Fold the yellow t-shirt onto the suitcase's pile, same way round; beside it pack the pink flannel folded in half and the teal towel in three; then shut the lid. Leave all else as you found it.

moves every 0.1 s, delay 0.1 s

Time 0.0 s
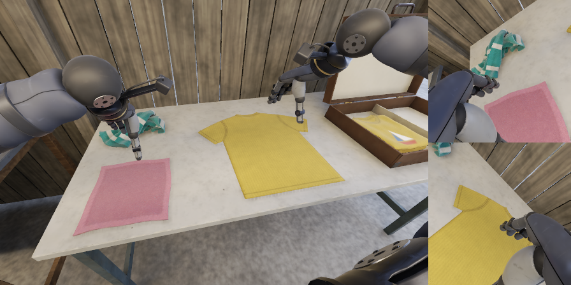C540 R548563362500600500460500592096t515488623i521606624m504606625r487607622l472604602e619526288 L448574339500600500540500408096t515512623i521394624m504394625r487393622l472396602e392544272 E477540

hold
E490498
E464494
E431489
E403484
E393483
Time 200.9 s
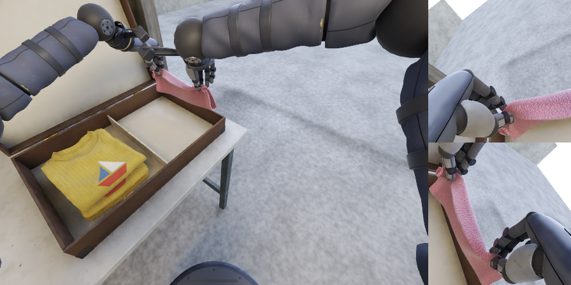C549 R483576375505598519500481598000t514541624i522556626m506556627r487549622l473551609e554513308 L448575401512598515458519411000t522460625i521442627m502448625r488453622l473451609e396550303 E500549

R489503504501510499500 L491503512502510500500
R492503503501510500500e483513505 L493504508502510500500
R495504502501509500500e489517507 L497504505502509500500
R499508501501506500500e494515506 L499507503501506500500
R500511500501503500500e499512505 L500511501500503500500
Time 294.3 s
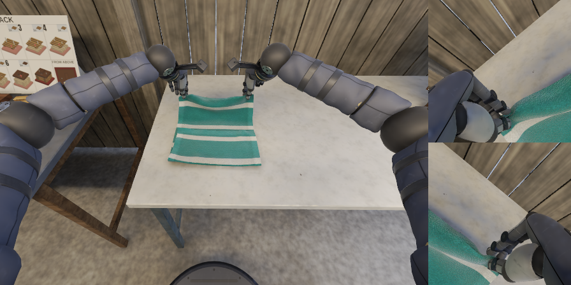C549 R530593390497599512494488599000t516537626i526552626m506553627r490543556l478541551e594559308 L470594393501599514496514401000t515465625i521449626m504451625r488453622l473451609e407557309 E500549

R500490477502500500500e516494491 L499490477503500500500
R500493475503500500500 L499492476503500500500
R500495475503500500500 L499494476502500500500
R500496475502500500500 L499495476502501499500
R500497475502500500500 L499497475502500500500
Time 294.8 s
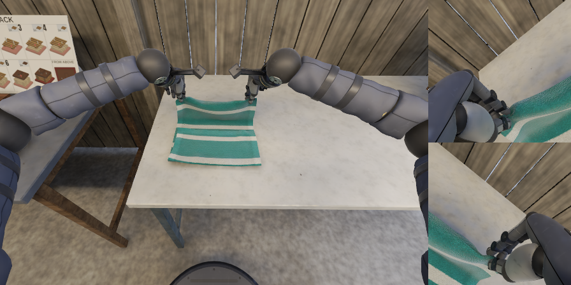C549 R530589376496598518495482598000t516537625i526552626m506553627r490543556l478541551e602559303 L469590379502598520496520402000t515465625i521449626m504451625r488453622l473451609e398557304 E500549

R500499474503500500500 L499499475502500500500
R501501475503500500500 L499501475502500500500
R500503475502500500500 L499503475502500500500
R500505475502500500500e509501492 L499503476502500499500
R500506476503500500500e509500492 L499505477502500499500
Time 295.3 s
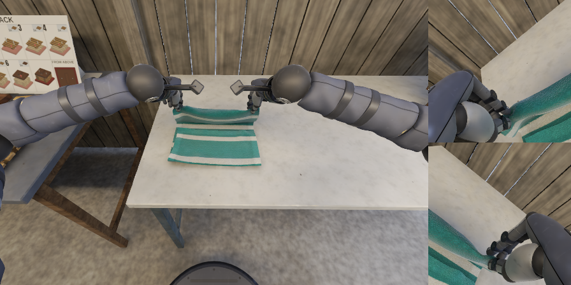C549 R530591362496597523495477597000t516537625i526552626m506553627r490543556l478541551e608561299 L469591365502597525496525403000t515464625i521449626m504451625r488453622l473451609e392559299 E500549

R500507477503500500500 L499508477502500500500
R500509478502499500500 L499510478503500500500
R500511479502499500500 L499510479503500500500e492503493
R500512480503500500500 L499512480502500500500
R500513481503500500500 L499512482502500500500
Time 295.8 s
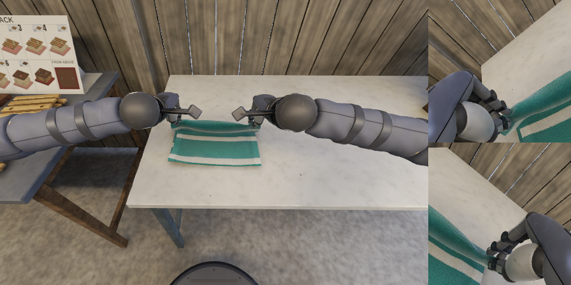C549 R530595352496596528494472596000t516538625i526552626m506553627r490543556l478541551e612563295 L469595355502596529496529405000t515464625i521449626m504451625r488453622l473451609e388562296 E500549

R500514483503500500500 L499514484502500500500
R500515485503500500500 L500515485502500500500
R500516487503500500500 L500516487502500500500
R500517489502500499500 L499517489502500500500
R500518491502500499500 L499518491503500500500
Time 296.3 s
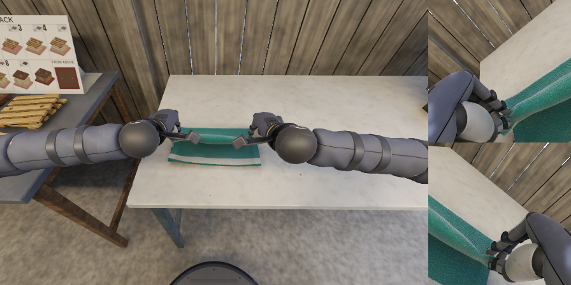C549 R530605344497594533494467594000t516538625i526552626m506553627r490543556l478541551e614569292 L468605347502594534496534406000t515464625i521448626m504451625r488453622l473451609e386567293 E500549

R500518492503500500500e500508496 L500518493503500500500
R500518494503500500500 L500519495503500500500
R500517497503500500500 L500517497
R500511499 L500511498501501499500
hold
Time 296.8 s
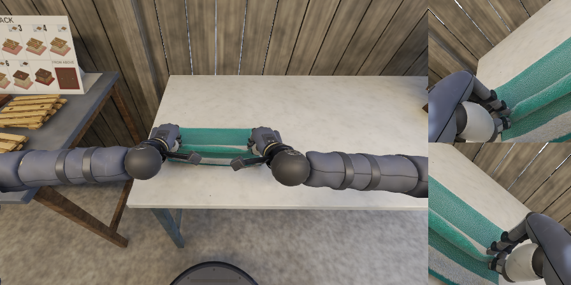C549 R530613342496593537494462593000t516538625i526552626m506553627r490543556l478541551e614574290 L468613345503593537496538407000t515464625i522448626m504451625r488453622l473451609e386573290 E500549

L500501500500500500500
hold
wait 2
R500501500
R500501501
hold
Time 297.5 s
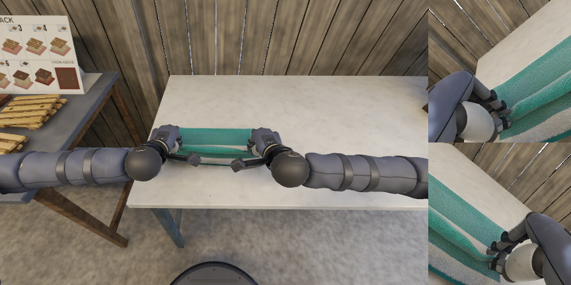C549 R530613342496593537494462593000t516538625i526552626m506553627r490543556l478541551e614574290 L468613345503593537496538407000t515464625i522448626m504451625r488453622l473451609e386574290 E500549

hold
hold
R500501500498500500500t505540478i492480490m498480487r500500501 L500500500498500500500t505462481i497523489m501509495r499498500l499498501
R501501500496500500500t502518492i497497498m500497495r500499502l500499501 L500500500496500500500t502483493i499505497m500494499r499492500l497489502
R501500499495500500500t500490499i500515500m500517499r500499505l501498506 L500500499496500500500t500509499i500483500m500481500r499472502l498477501
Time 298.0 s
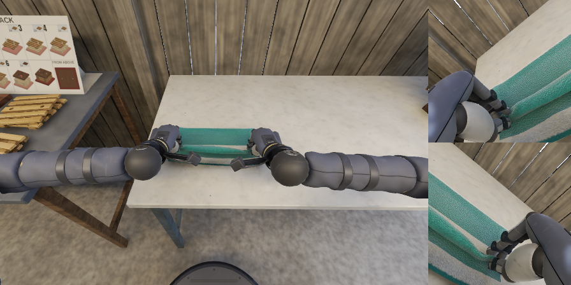C549 R530613342496594535495465594001t516538625i526554627m507554627r490543557l478541551e614574290 L468613345503594535496535406000t515464624i522447626m503450625r487450622l472448610e386573290 E500549

R500500498495500500500t499479499i498521499m500518498r500498505l501498508 L500500498495500500500t500520500i499478500m501478500r499473500l500475500
R500500498496500500500t500474500i499520499m499523500r500499504 L499500498495500500500t501525501i499479499m501481500r501480499l502483499
R500500498496500500500t499483500i498514499m500513500 L499500497495500500500t500516501i499486499m501487500e500493502
R500500497495500500500t500495500i499506499m500505500r500500502 L500500496495500500500t500505500i500495499m500493500l501495499
R500500496495500500500i500501500r500500502l500500501 L500500496495500500500t500499500m500497500r500499500
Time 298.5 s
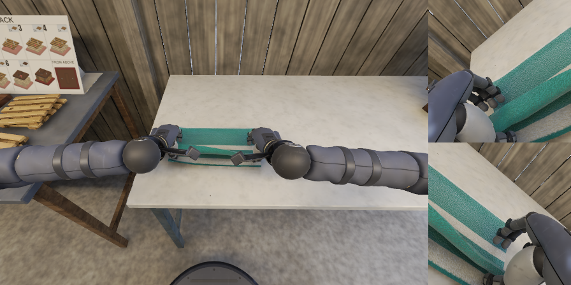C549 R530613340497597525495475597047t515516624i523577625m506578625r490541563l479539559e614572291 L468613343503597525496525403047t515485624i521423625m504423625r488423621l472422610e386570291 E500549

R500500495495500500500 L500501496495500500500
R500500495495500500500r500500502 L499501495495500500500
R500501494495500500500 L499500493495500501500
R501501493495500499500 L500500492496500501500
R501500491495500499500r500499501 L500500491496500500500
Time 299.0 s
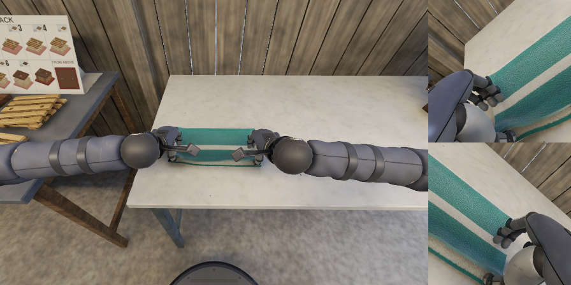C549 R531613337497598517495483598045t515517624i524576626m506577625r490541565l479539560e614571291 L468613339502598517496517402045t515483624i521423625m504423625r487423622l472420610e386569292 E500549

R500500489495499500500 L500500490495500500500
R500501488495499500500 L499501488495500501500
R500501488495500499500e500495502 L500501487495500501500
R500501487495500499500 L500501487495500500500
R500499488496500499500 L499499488495500500500
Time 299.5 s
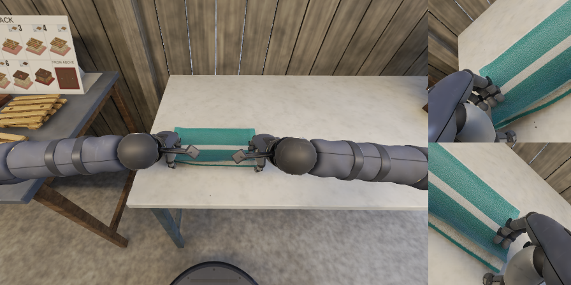C549 R531614330498600508494492599045t515517624i524576626m506577625r490540566l479539560e614570291 L468614333502600508496508400045t515483624i521423625m504423625r487423622l472420610e385569291 E500549

R500490492497499500500 L499493492
R500481498499496500500 L500487497
R499483502500492500500 L501487500
R497489505500490499500 L501489503500499500500
R495492508500489499500 L503490507500498500500e506492507
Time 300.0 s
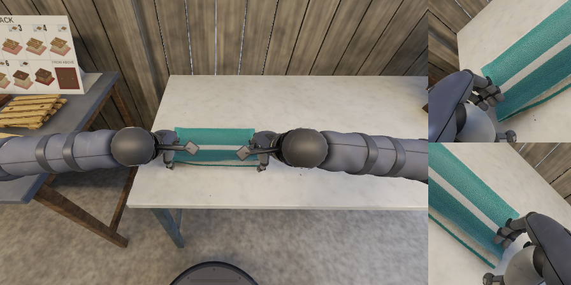C549 R530607329498600505484494598045t515517624i524576626m506577625r490540566l479539560e616566291 L468608331502600506497506400045t515483624i521423625m504423625r487423622l472420610e385566292 E500549

R493494511500488500500 L504492511500497500500
R492497513500488500500 L505494515500497500500
R492498513501490500500 L506495517500498500500
R494499509501494500500 L504497511500499500500
L501499504
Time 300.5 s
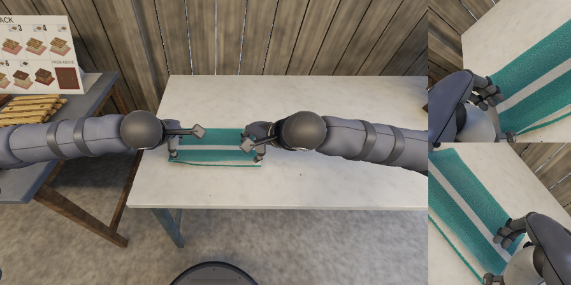C549 R526605335498600506466494594045t515517624i524576626m506577625r490540566l479539560e615564291 L470605338502600506501506400045t515483624i521423625m504423625r487423622l472420610e389564296 E500549

hold
R500500499500500500500
R500501500 L501501500
R500505500 L503505499
R500510500501500500500 L505510498501500500500
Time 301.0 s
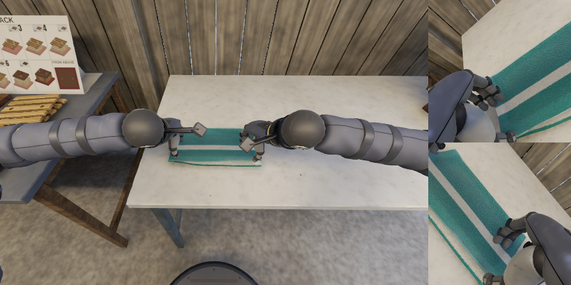C549 R526606335498600506465494594045t515517624i524576626m506577625r490540566l479539560e615565291 L471606338502600506501506400045t515483624i521423625m504423625r487423622l472420610e390565297 E500549

R500514499502500500500 L506513497502500500500
R500516499502500500500 L505516497502500500500
R499516499502500500500e501506498 L504516498
R499516500 L502517499501500500500
R500514500 L501515500
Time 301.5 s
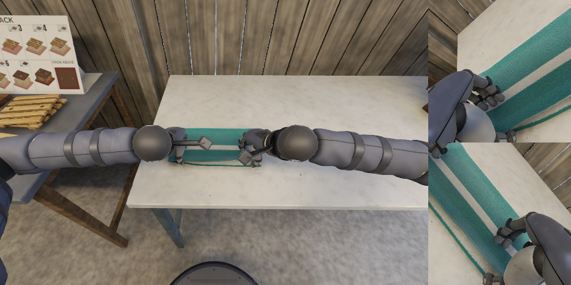C549 R526615335498600509465491593045t515517624i524576626m506577625r490540566l479539560e615569290 L473615337502600509501509400045t515483624i521423625m504423625r487423622l472420610e392570297 E500549

R500512500 L501512500
R500508500 L500507499
Ri500501500 L500505499
hold
Rm500501501
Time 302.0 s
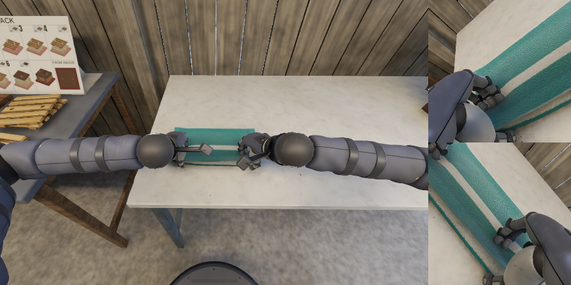C549 R526617335498599510465490593045t515517624i524576625m506577625r490540566l479539560e615570290 L473617337502599510501510401046t515483624i521423626m504423625r487423621l472420610e392572297 E500549

Lm500501501
hold
Ri500501500m500501501
Li501501501
Lm500501500
hold
R501504500i500502500
hold
Rm501501501
Ri500501501 Lm500502501
hold
Rm500501501 Li500500499
Lr501500500
Lm500501500
hold
Lm500501499
hold
Li500501501r499499501
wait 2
Ri500501500
hold
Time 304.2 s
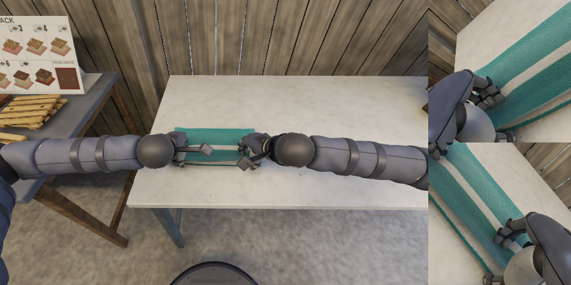C549 R526617335498599510465490593045t515517624i524577626m506577625r490540566l479539560e615570290 L473617337502599510501510401045t515483624i521423626m504423626r487423622l472420610e392572297 E500549

Lm500502501r500499500
hold
Lr500499499
Rt500503500i500498500m500498501 Lt500497500i500504500m500504500r500503499l500501500
R500505501t500505500i500495500m500495500 L500504500t500495500i500506500m500506500r500505500l500504500
R500505502m500495500 L500504501t500495500i500506500e500497501
R500505502t500504500i500495500m500494500 L500504502t500495500i500507500m500506500r500505500l500504500
R500505502t500504500i500494500m500495500 L500504502t500496500i500507500m500506500r500505500l500504500
R500505502t500504500m500495500 Lt500496500i500508500m500506500r500505500l500504500
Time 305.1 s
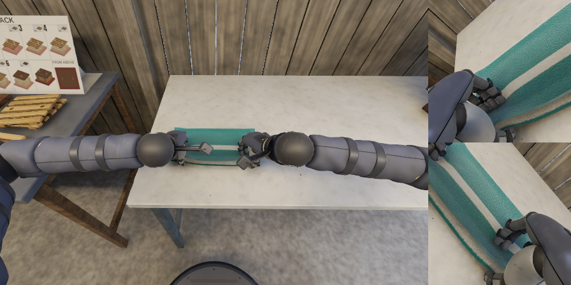C549 R526617336498599510465490593035t515522624i524572626m506572625r490540566l479539560e615570291 L473617338502599510501510401034t515478625i521429626m504429626r487429622l472425610e392571297 E500549

R500505501t500504500i500494500m500495500 L500505501t500495500i500509499m500506500r500505500l500504500
R500505501t499505500i500494500m500495500 L500505502i500509499m500506500r500505500l500505500
R500505501t499505500i500494500m500495500 Lt499495500i500507499m500506500r500505500l500505500
R500505501t499505500i500493500m500495500 L499505501t499494500i500502500m500506500r500505500l500506500
R500505501t500505500i500493500m500495500 L499505501t500494500m500505500r500505500l500506500
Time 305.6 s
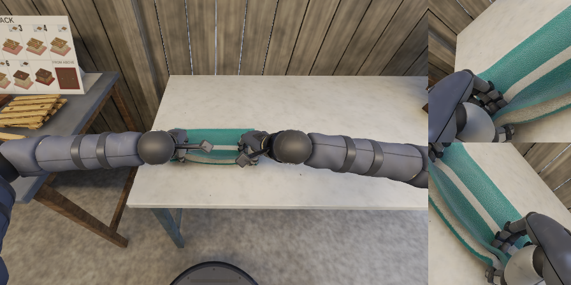C549 R525616337498599510465490593025t515527625i524566626m506567625r490540566l479539560e614570291 L474616339502599510501510401021t515472625i521436626m504436626r487436622l472433610e392571298 E500549

R500506501t500506500i500492499m500495500 L499505502t500494500m500506500r500505500l501506500
R500506501t500506500i499497499m500494500 L500505502t500493500m500506500r500505500l501506500
R500506502t500507499m500494500 L500505502t500493500i500499500m500501500r500506500l500506500
R500506502t499508499m500499499 L499506502t500492499m500499499r500506500l500506500
R500506502t499508499i500499500 L499506503t501492498i500503499m500503499r500504500l500503500
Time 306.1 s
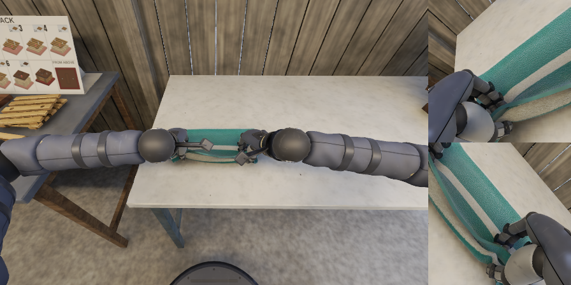C549 R525616339498599510465490593014t515533625i523562625m506563626r490540566l479539560e614570292 L474616341502599510500510401014t515467626i521437625m504439625r487443622l472442610e393571298 E500549

R500506502 Lt502477491i500512497m500508498
R500506503t500506500 L499505503t505464482i499519493m501511496
R500505503t500506500m500501501 L499506504t506459477i499522491m501513495
Rt500507499
R500506502t500508497i500498499m500499500 L499505502
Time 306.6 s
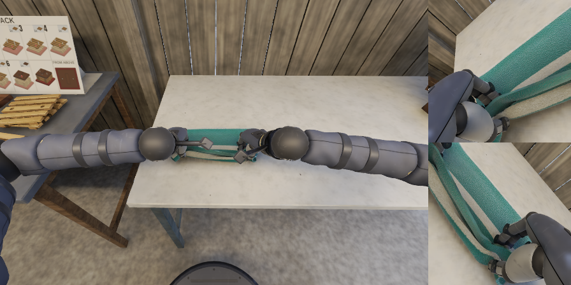C549 R524616339498600510465490593009t515538626i524561625m506563624r490540566l479539560e613570293 L474616342502599510500510400006t513462624i520440625m504441625r487446622l473444610e393571298 E500549

Rt502523490i498490497m500491497r500500498l500500498 Li499521491l500501500
Rt504536480i497483493m499485493r500500497 Li499522491r500501500
Rt505541476i497480492m499483492l501500497
Rt505539477r500500497
Rr500500497l501501497 Lm501513494
Lt508461478
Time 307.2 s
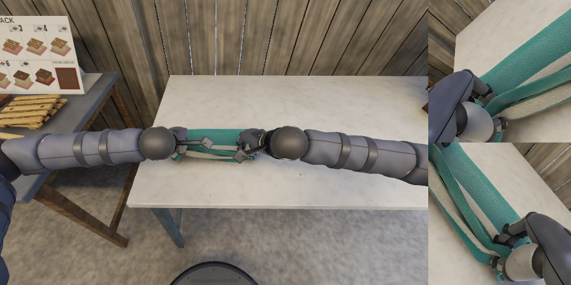C549 R524617339498599510465490593002t516543624i525559625m507560623r490540562l479539557e613571293 L474616342502600510500510400006t512462624i516440625m504442625r487446622l472445610e393570298 E500549

Rr500500497l500500498
R500502501l500500498 L498502501
R501497502500500499500m498484493r500501497l500500498 L498497502500499500500
R501491502501500500500l500501498 L498491502501499500500
R501485503502500500500i495481492l500501498 L499485502502500500500r500501499l500501500
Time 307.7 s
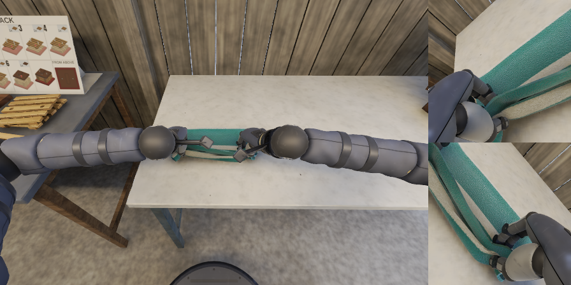C549 R524615339498599510465490593002t516543624i525559625m506560624r491541558l479540553e613570292 L474615341502599510501510401006t512462624i516440625m504441625r487446622l472445610e393570298 E500549

R500482503503500500500t505539477r499501498 L500482501503500500500
R500480502503500500500l500501499e499487503 L500480501503500500500
R500480502503500500500r499501499l500501499e501488502 L499480502503500500500
R501481503r500502499 L499481502503500500500
R501483502502500500500 L500483501e500489502
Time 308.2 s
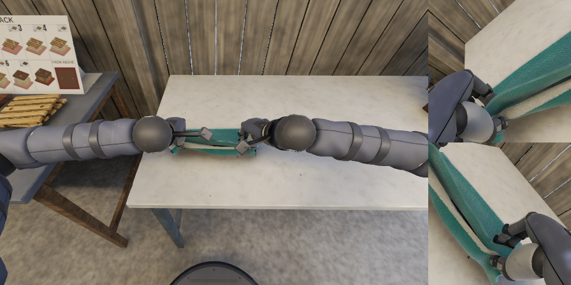C549 R524605341498599515465485593001t516543624i525559625m505559624r490542556l478542551e614565293 L473605343502599515500515401006t512461624i516440625m504441625r487446622l472446610e392565298 E500549

R501485502502500500500 L500485501502499500500
R500490501502500500500 L500490501
Rm501484492 L500496500
hold
hold
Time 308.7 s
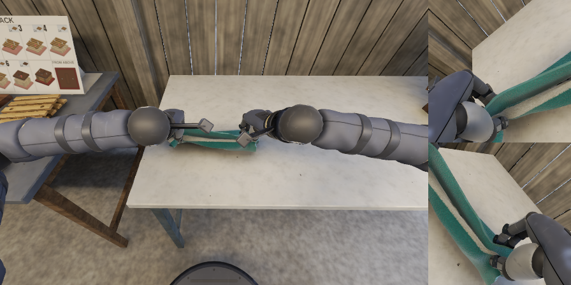C549 R525600342498598518465483592001t517543624i525560625m508559624r490543556l478542551e614563293 L473600343501598518501518402006t512461624i516440625m504441626r487446622l472446610e393563299 E500549

Rt504539476i495479491
hold
hold
hold
R500500499
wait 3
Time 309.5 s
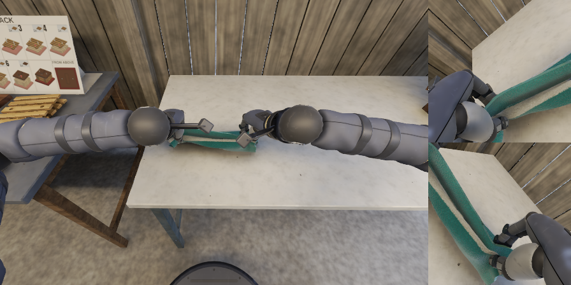C549 R525600342498598518465482592001t517543624i524560625m509559624r490543556l478542551e614563293 L473600343501598518501518402006t512461624i516440625m504441626r487446622l472446610e393563299 E500549

R500493503 L500492503501500500500
R500484507501500499500 L500484507
R500479508 L499479508501500500500
R501477508502500500500 L499476508502500500500
R501474507 L500473507502500500500
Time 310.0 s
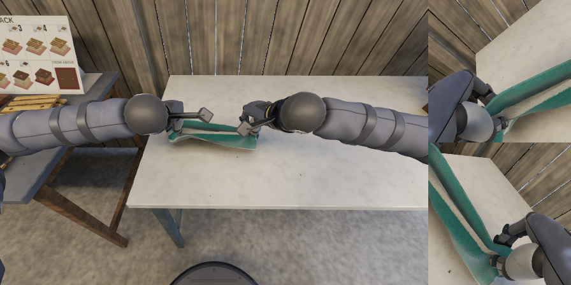C549 R525590345498598520465481592001t517543624i524560625m509559624r490543556l478542551e613559295 L473590347501598520501520402006t512461624i516440625m504441626r487446622l472446610e393559300 E500549

R501471506501500500500 L500471507502500500500
R500470506501500500500 L500470506
R500470505e498483504 L499470504m501514494e501482502
R500470504e496482503 L499470503e502481501
R500470503e496484503 L500470503e503483502
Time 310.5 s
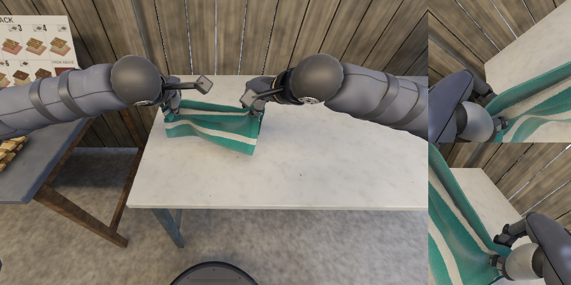C549 R525575348498598521465480591001t517543624i524560625m509559624r490543556l478542551e611551296 L473575349501598521501521402006t512461624i516440625m504441626r487446622l472446610e394551301 E500549

R500471502e496486503 L500471503e504485502
R500473502e496487502 L499473502t508461478i503523491r500502500e504486502
R500477501e497488502 L500477501e503488501
R500481501 L500481501
R501489500 L500489500i503523490
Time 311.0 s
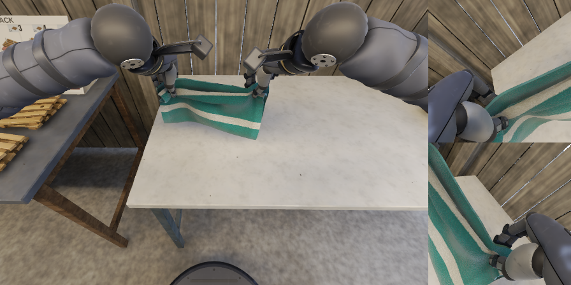C549 R524562349498598521465480591001t517543624i524560625m509559624r490543556l478542551e609545298 L473562350501598521501521402006t512461624i516440625m504441626r487447622l472446610e396544302 E500549

R501497500
hold
Lm500515493l500501500
Li492519491
hold
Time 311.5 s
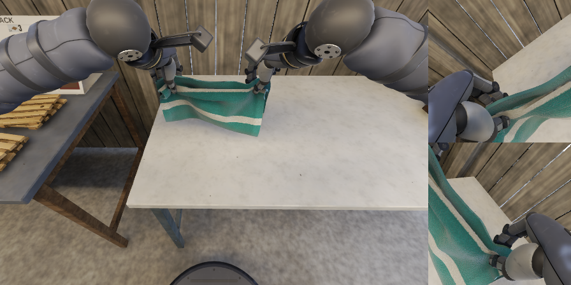C549 R525561349498598521465480592001t517543624i524560625m509559624r490543556l478542551e609544298 L473561350501598521501521402004t515461624i528444625m505441626r487447622l472446610e396543302 E500549

hold
Li491518492
Lt506460477
hold
Lt507461478i494521490
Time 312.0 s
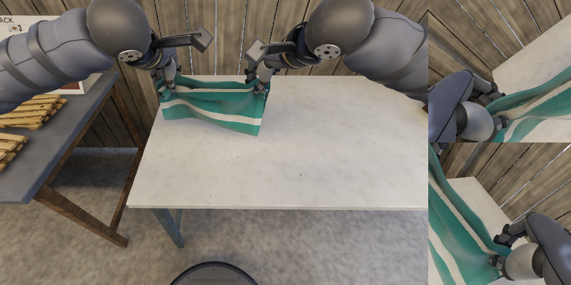C549 R525561349498598521465480591001t517543624i524560625m509559624r490543556l478542551e609544298 L473561350501598521501521402004t514460624i525442626m504441626r487447622l472447610e396543302 E500549

hold
hold
L499499500i491518492m500516493
Lr500502500
hold
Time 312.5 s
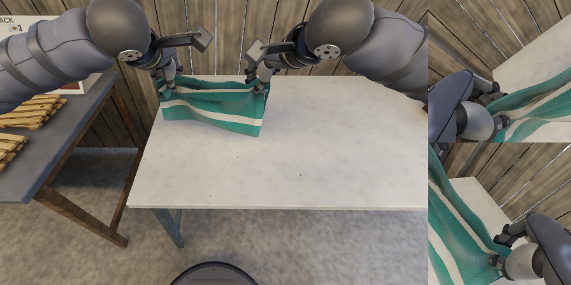C549 R525561349498598521465480591001t517543624i524560625m509559624r490543556l478542551e609544298 L473561350501598521501521402003t514460624i526442625m503441626r487448622l472447610e396543302 E500549

L500500500i493520491
Li494521490
hold
Li500523490
hold
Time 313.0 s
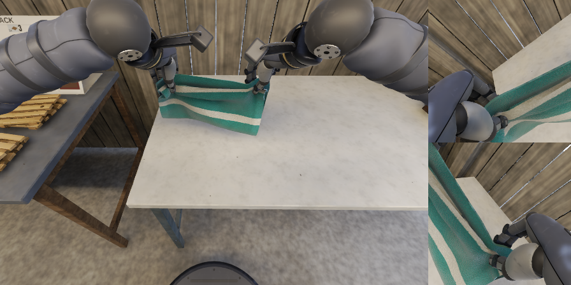C549 R524561349498598521465480591001t517543624i524560625m509559624r490543556l478542551e609544298 L473561350501598521501521402004t511460624i517441625m502441627r487449622l472447610e396543302 E500549

hold
hold
hold
hold
hold
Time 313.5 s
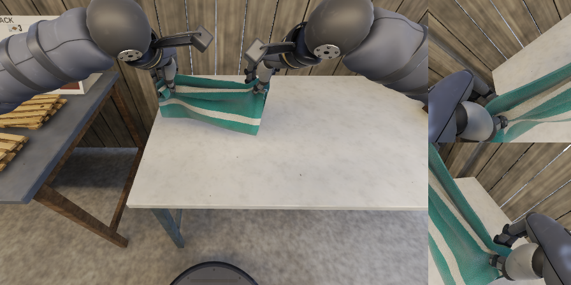C549 R524561349498598521465480591001t517543624i524560625m509559624r490543556l478542551e609544298 L473561350501598521501521402004t511460624i517441625m502441627r487449622l472447610e396543302 E500549

hold
hold
hold
hold
hold
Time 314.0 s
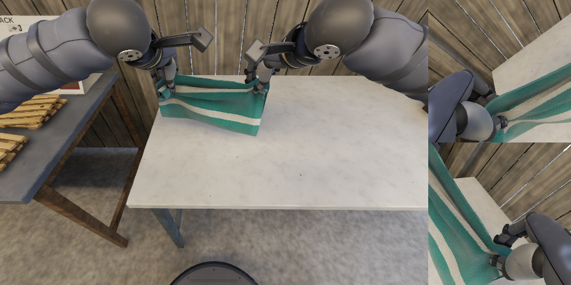C549 R524561349498598521465480591001t517543624i524560625m509559624r490543556l478542551e609544298 L473561350501598521501521402004t511460624i517441625m502441627r487449622l472447610e396543302 E500549

hold
hold
hold
hold
hold
hold
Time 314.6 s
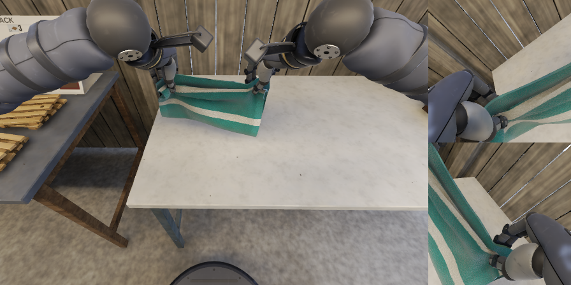C549 R524561349498598521465480591001t517543624i524560625m509559624r490543556l478542551e609544298 L473561350501598521501521402004t511460624i517441625m502441627r487449622l472447610e396543302 E500549

hold
hold
B500500497
B500500490
B500500482
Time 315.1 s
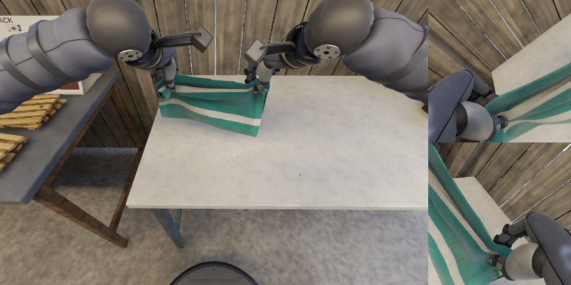C549 R524561349498598521465480591001t517543624i524560625m509559624r490543556l478542551e609544298 L473561350502598521501521402004t511460624i518441625m502441627r487449622l472447610e397543302 E500549

B500500475
B500500469
L500500500 B500500463
B500500457
R502500500 B500500451
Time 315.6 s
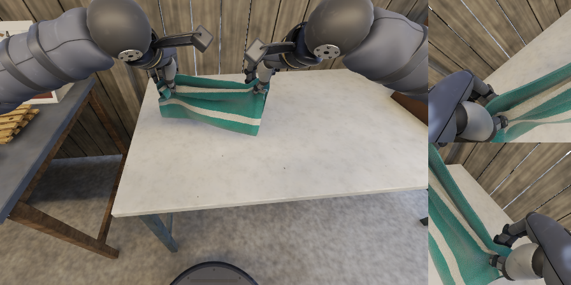C549 R524561349498598521465480591001t517543624i524560625m509559624r490543556l478542551e608544300 L474561350501598521501521402004t512460624i518441625m502442627r487449622l472447610e395543300 E500549

B500500446
R502500499 B500500441
R502499499 L500499500 B500500436
B500500431
R502500500 L500500500 B500500427
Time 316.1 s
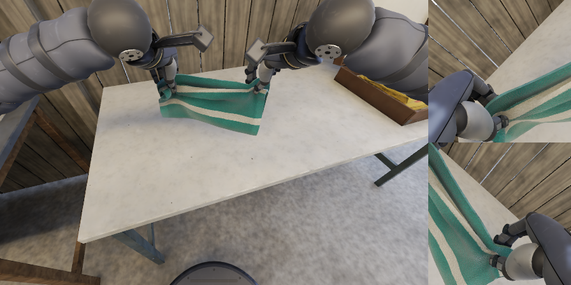C549 R525561349498598521465480591001t517543624i524560625m509559624r490543556l478542551e610544298 L474561350501598521501521402004t513460624i518441625m502442627r487449622l472447610e397543302 E500549

L500500500 B500500424
B500500421
B500500419
B500500418
Lt506461477 B500500416
